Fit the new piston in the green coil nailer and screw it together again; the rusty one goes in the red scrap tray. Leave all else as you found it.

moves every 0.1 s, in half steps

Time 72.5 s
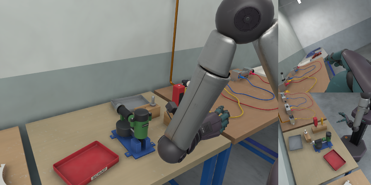C525 R561594407521529594592463491096t515488623i521606624m504606625r487607622l472604602e552510354

R502500500
hold
R502498500501500504500
R502498502504500511500
R499498504509502518500
R499496506514502527500
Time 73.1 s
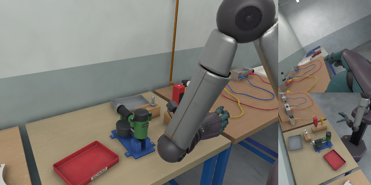C525 R560594407520528594594467490096t515488623i521606624m504606625r487607622l472604602e552510354

R495496507519504533500
R494494509524506542500
R492494511527508549500
R490492513531508558500
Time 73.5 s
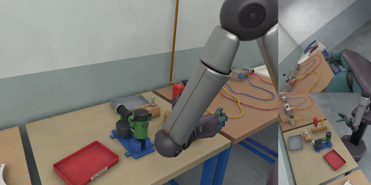C525 R559593408517520597598490484096t515488623i521606624m504606625r487607622l472604602e553508353

R490492513536510565500
R488492512539514571500
R488490512542518578500
R484490514545522584500
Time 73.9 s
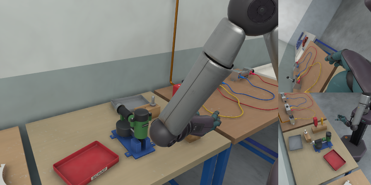C525 R557592410519507598595525480096t515488623i521606624m504606625r487607622l472604602e557505352

R484490514548524589500
R480490513550528593500e531478497
R478492513551534597500
R474492512552538602500
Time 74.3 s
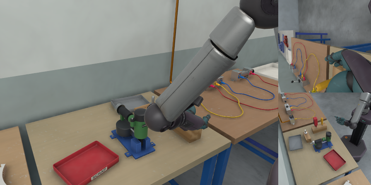C525 R554590412533493594567572482096t515488623i521606624m504606625r487607622l472604602e561502351

R471492514552542604500
R466490513552546606500
R459490514547550607500
R451488514545552609500
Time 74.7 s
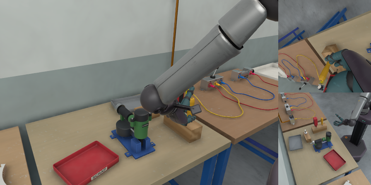C525 R549589414563495578505600503096t515488623i521606624m504606625r487607622l472604602e566498349

R447484516543556610500
R441480515539558610500e539480494
R437476516535558609500
R432470517531558608500
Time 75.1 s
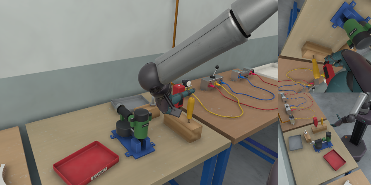C525 R540587415579524556452582532096t515488623i521606624m504606625r487607622l472604602e573495348

R428464519527558606500
R426456520522558603500
R428450521516556600500
R430444521513554595500
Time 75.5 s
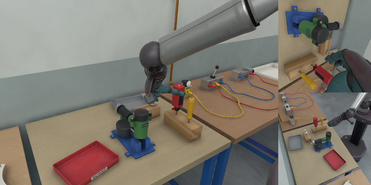C525 R527582418569562537431539561096t515488623i521606624m504606625r487607622l472604602e578493346

R434440522509550593500
R436436520506546586500
R442434519505542580500
R448434518502538573500
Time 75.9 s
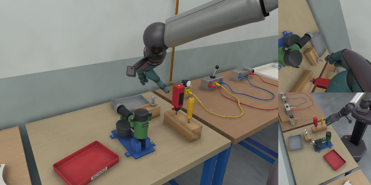C525 R515573421539588526441503581096t515488623i521606624m504606625r487607622l472604602e583491344

R455436517499534567500
R461442516498530561500e522494500
R468446513498526552500
R474454510497522544500
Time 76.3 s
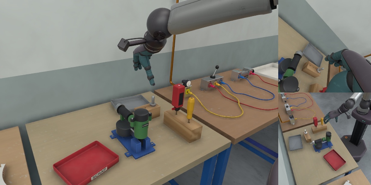C525 R507565423513597521457486589096t515488623i521606624m504606625r487607622l472604602e587490343

R482462509499516534500
R487470506498512526500
R493478505499508516500
hold
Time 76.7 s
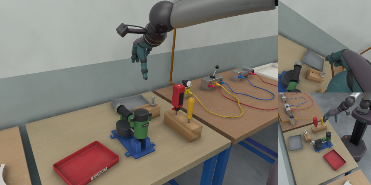C525 R503558425495598520470480593096t515488623i521606624m504606625r487607622l472604602e588489343

hold
hold
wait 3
R506498499
hold
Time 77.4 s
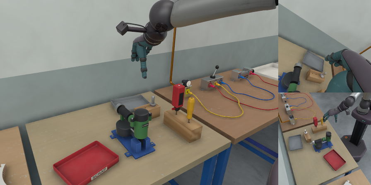C525 R503558425494598520470479593096t515488623i521606624m504606625r487607622l472604602e588489343

hold
hold
hold
R523512522498496500500t500510501i500490501m500489500r500489500l500492504
R545526546494494499500t500512501i500488501m500488500r500488500l500491505
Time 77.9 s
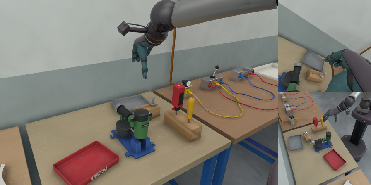C525 R504559426494598519469480593092t515493624i521599626m504601625r488601622l472600604e589489343

R569542572490490496500t500513501i500487501m500488500r500489500
R582550584490488496500t500511500i500490500m500489500r500489500l501493503
R587554591490488496500t500511501i500494501m500496500r500493500l501494502
R589554591490488496500t500504500i500498500m500496500r500497500l500498501
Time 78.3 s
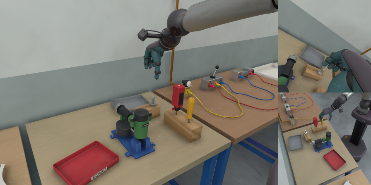C525 R517567439495599513463486592066t515508625i521588626m504589625r488588622l473591608e590489347

R590554594488488496500t500509500i500497500m500497500r500498500l500497501
R588552593488486496500t501523497i500489499m500493499
R588554593490486496500t500502500i500500499m500499500
R588554593491486494500t500492500i500502500m500501500
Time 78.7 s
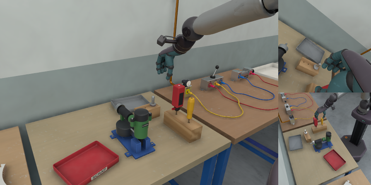C525 R531576454497600507456493590050t515519624i521583625m504585625r488587622l473589609e591491357

R589554591491486494500i500505500m500502501
R587552591491486494500
R576546579490488496500
R563538563
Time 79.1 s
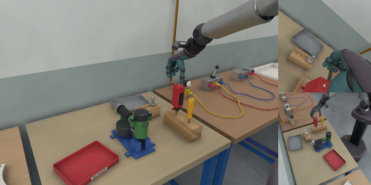C525 R544585468500600501450499586064t515508625i521586625m504587626r488587622l473589609e595495372

R541524537496494499500
hold
R508502503
hold
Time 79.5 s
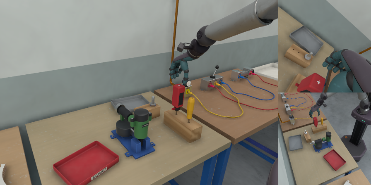C525 R548587472500600500448500585064t515508625i521586625m504587626r488587622l473589609e598497377

hold
hold
hold
R500498498
R499498496
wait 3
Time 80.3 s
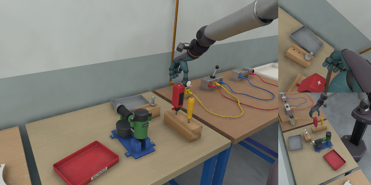C525 R548587471500600500448500585064t515508625i521586625m504587626r488587622l473589609e597497377

hold
R500524500500498500500t500504500i500498500m500499499r500495500l500495500
R500552500500496500500t501519499i500491500m500495499
R500574500t500505500i500497500m500498500l500496500
R500580500t501520497i500489499m500493499
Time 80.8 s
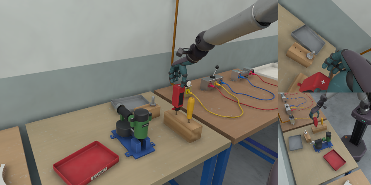C525 R547594472500600499447501585048t516519624i521580625m504583625r488583622l473584609e597499380

R502576498t499493500i500501500m500498500
R502570498
R502554498t499487501
Rt500494500
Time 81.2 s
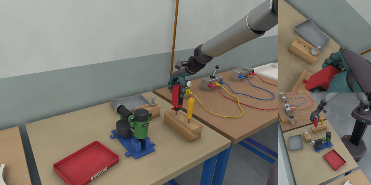C525 R547605472500600499446501584053t515513624i521581625m504581625r488582622l473584609e596503385

Rt500499500
Rt500507500i500494500m500494500r500494500l500495500
Rt500513500i500488500m500488500r500488500l500489500
Rt500512500i500488500m500488500r500488500l500489500
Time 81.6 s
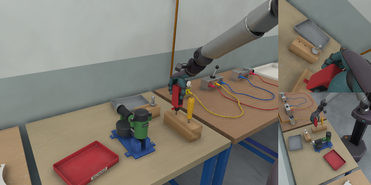C525 R547606472500600500446500584049t515514624i521578626m504578625r488579622l473581609e596503386

Rt500510500i500499500m500494500r500493500l500490500
Rt501511498i500495499m500500499l500497500
Rt503528492i499487496m500496498r500496499
Rt504542483i499477493m500490496r500493498
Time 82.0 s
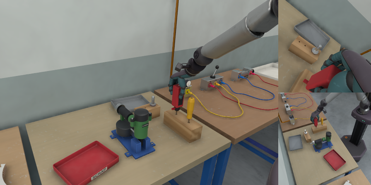C525 R547606472500600500446500584037t516521625i521573626m504573625r487572622l473571609e596503386

Ri499476492m500489496
Rt503542482i500472492m501485496l500497500
Ri500472491r501493498
Rm501486496
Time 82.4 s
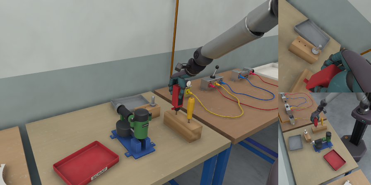C525 R547606472500600500446500584035t517522624i521573626m504572625r487571622l473569609e596503386

Ri499473492
Rt501540484i499474492m500487496r501494499
Rt501538485i500475493m500488496
Rt500536486i500476493
R500482498t500534487i500477493m501489496
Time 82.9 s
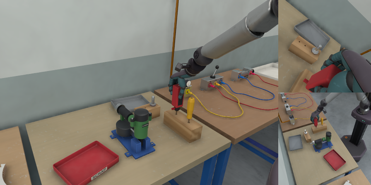C525 R547606472500600500446500584036t516522624i521573626m504572625r488571622l473568609e596503386

R500450498t499534488i499478494m501489497
R500416498t500534488
R500392498i500479494m500490497
R497386491
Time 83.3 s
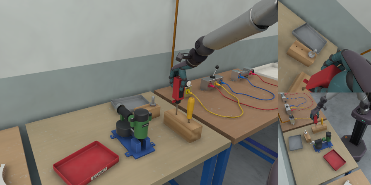C525 R547594472500600500446500584036t516521624i521572625m504572625r488571622l473568609e597500381

R492394485500498500500
R477422466
R461458443500496502500
R444496420497494504500
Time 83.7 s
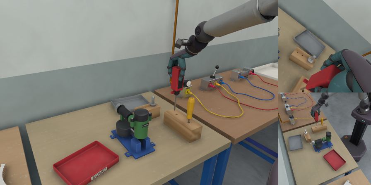C525 R543583466499600499445500584036t516521624i522572626m504572625r488571622l473568609e597496373

R432524406495492505500
R427542399495492505500
R428552397495492507500t499534488
R433552404495492505500
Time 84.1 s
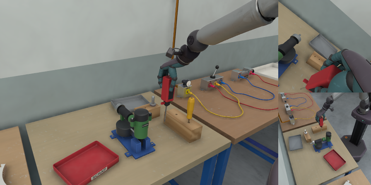C525 R531590450496600497441501581036t515521624i522572625m504572625r488571622l473568609e595494368

R441546415497492506500
R456534436497494504500
hold
R491506482
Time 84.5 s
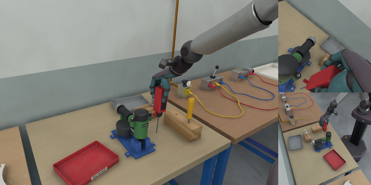C525 R523596440495600495439501579036t514521624i522572625m504572625r488572622l473568609e592494367

hold
hold
hold
R495496493502496500500
R488496488502492500500
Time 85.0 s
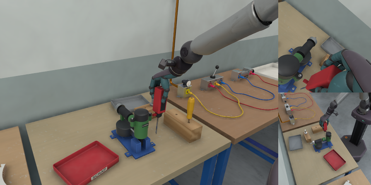C525 R523596440494600495438500579036t514521624i522572625m504572625r488572622l473568609e592494366

R483496483
R483496483
R484498485
R486498486t502534488i499480495
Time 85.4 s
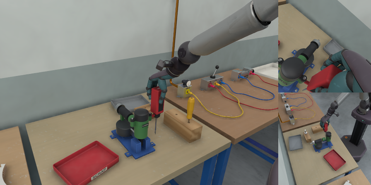C525 R520596438495600496436500577036t513521624i522572625m504572625r488572622l473568609e591494366

R490498488
hold
hold
hold
R502496498500500502500t502533489i499481495m501490497r500494498
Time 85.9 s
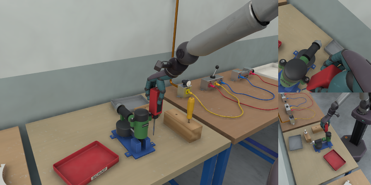C525 R518596436495600496436500577036t514521624i521572626m504572625r488572622l473568609e590494365

hold
hold
hold
R513480508
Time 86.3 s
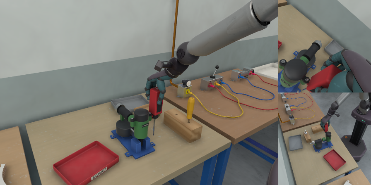C525 R519596436494600495436500577036t514521624i521572626m504572625r487572622l473568609e590494365

R522458516
R522426516500500498500
R515400508503500496500
R504378501503502496500
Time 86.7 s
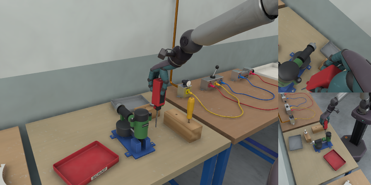C525 R521584439495600496436500577036t514521624i521572626m504572625r487572622l473568609e594492362

R499366496505502497500
R497364495503504496500
R495374493503502494500t503534489r500495499
R484408485503504494500
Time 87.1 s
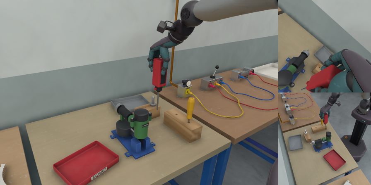C525 R520563438497600498437500578036t515521624i521572626m504572625r487572622l473568609e596489354

R470446473
R457486463503502496500
R453508462
R466514470502500498500
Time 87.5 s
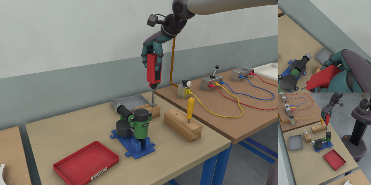C525 R515560433499600499438500579036t515521624i521572626m504572625r487571622l473568609e595489352

R483508483
hold
hold
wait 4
R504496501t502535488i500480494r501495499
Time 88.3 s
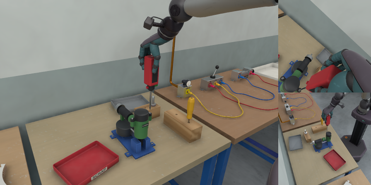C525 R512561431499600500438500579036t515521624i521572626m504572625r487571622l473568609e594489352

hold
hold
hold
R502506500
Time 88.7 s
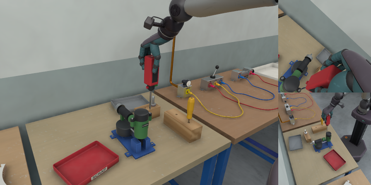C525 R512561432499600500438500579036t515521624i522572626m505572625r488572622l473568609e594489352

R502516498
R502524498
R502522498
R502520498
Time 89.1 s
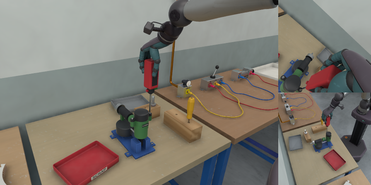C525 R512565432499600500438500579036t515521624i522572626m505572625r488572622l473568609e594490353

R502516500
hold
R502510498
Rt502536487i499479494m500489497
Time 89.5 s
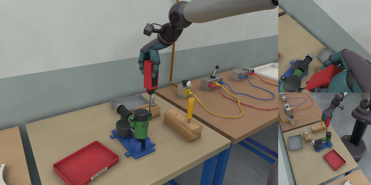C525 R512566432499600500438499579036t515521624i522572626m505572625r488572622l473568609e593490353

hold
Rt502537487
R504510501
hold
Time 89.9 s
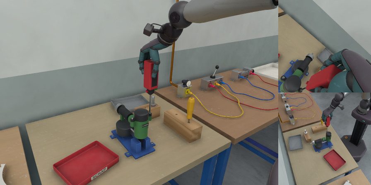C525 R512566432499600500438499579036t515521624i522572626m504572625r488572622l473568609e593490353

hold
hold
hold
hold
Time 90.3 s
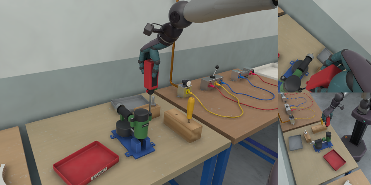C525 R512566432499600500438499579036t515521624i522572626m504572625r488572622l473568609e593490353

hold
hold
hold
hold
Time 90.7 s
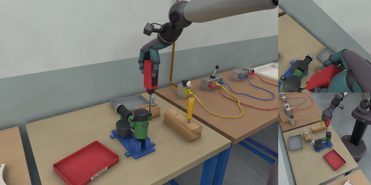C525 R512565432499600500438499579036t515521624i522572626m504572625r488572622l473568609e593490353

hold
hold
hold
hold
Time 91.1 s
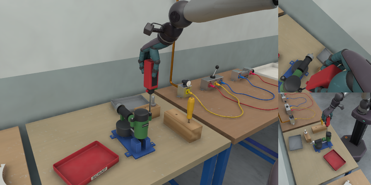C525 R512565432499600500438499579036t515521624i522572626m504572625r488572622l473568609e593490353

hold
hold
hold
hold
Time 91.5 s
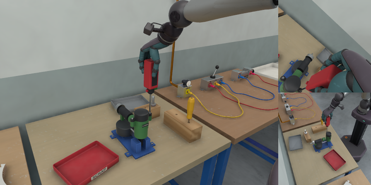C525 R512565432499600500438499579036t515521624i522572626m504572625r488571622l473568609e593490353

hold
hold
hold
hold
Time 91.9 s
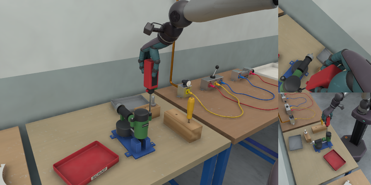C525 R512565432499600500438499579036t515521624i522572626m504572625r488571622l473568609e593490353

hold
hold
hold
R504514499
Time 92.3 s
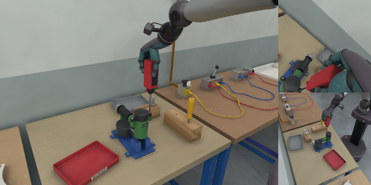C525 R512565432499600500438499579036t515521624i522572626m504572625r488571622l473568609e593490353

R504512499
hold
hold
hold
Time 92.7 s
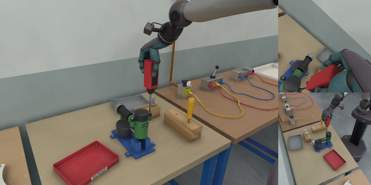C525 R512565432499600500438499579036t515521624i522572626m504572625r488571622l473568609e594490353

hold
hold
R502498500
R502482498
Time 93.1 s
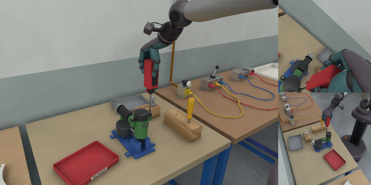C525 R512565432499600500438500579036t515521624i522572626m504572625r488571622l473568609e594490353

R500458498
R493438493
R471440477e502498498
R446458461
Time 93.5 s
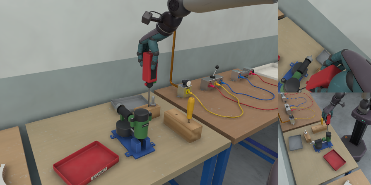C525 R511558431499600500438500579036t515521624i522572626m504572625r488572622l473568609e594489352

R422482447500500502500
R414498442
R433520453
R460534469
